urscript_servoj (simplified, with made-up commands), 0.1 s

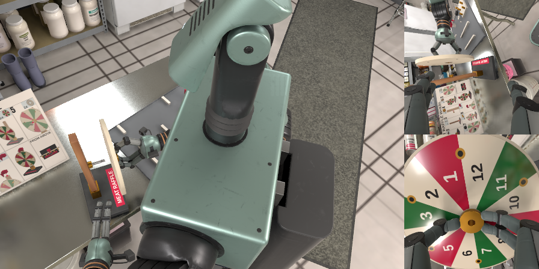R joints -34 15 99 135 -43 55, 380 -173 213, 79 62 0, -4 5 -100, 31, tips 0 -26 129, 12 23 131, -12 23 131. L joints -34 1 132 53 -78 -72, 298 59 247, 28 -77 -57, -19 54 -82, 126, tips 0 75 145, 12 -74 147, -12 -74 147. Torso joints 931. Base. Camera 40 304 1127, 8 -58 -81, -97 -25 8
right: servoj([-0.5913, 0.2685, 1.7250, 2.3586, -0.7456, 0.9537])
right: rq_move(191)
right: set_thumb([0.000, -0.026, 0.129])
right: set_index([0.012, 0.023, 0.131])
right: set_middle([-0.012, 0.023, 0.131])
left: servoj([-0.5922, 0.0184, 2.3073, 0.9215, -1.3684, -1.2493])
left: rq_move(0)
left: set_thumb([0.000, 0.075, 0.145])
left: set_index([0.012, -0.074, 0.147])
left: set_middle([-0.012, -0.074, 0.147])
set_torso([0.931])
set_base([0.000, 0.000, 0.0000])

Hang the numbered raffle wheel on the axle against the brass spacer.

right: servoj([-0.5824, 0.2593, 1.7251, 2.3373, -0.7431, 0.9682])
right: rq_move(221)
right: set_thumb([0.000, -0.013, 0.124])
right: set_index([0.012, 0.011, 0.126])
right: set_middle([-0.012, 0.011, 0.125])
left: servoj([-0.5935, 0.0207, 2.3074, 0.9234, -1.3664, -1.2496])
set_base([0.000, 0.000, 0.0001])
